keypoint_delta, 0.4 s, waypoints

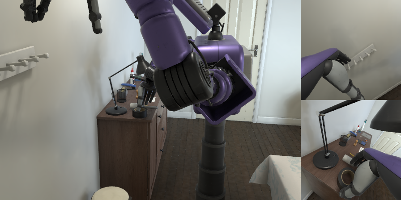R -75 759 2151, -25 97 1, 4 0 100, 137, tips 26 0 218, 37 163 219, 7 164 219, -22 165 213, -48 169 186. L -261 66 986, -16 98 9, 97 17 -19, 168, tips 26 19 216, 37 -182 218, 7 -183 219, -22 -184 213, -49 -181 180. Camera 841, 0 32 95, 100 -1 0

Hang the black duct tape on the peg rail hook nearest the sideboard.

R499541498499500504498500495t500502500i500497500m500496500r500495500l500497502 L500500500
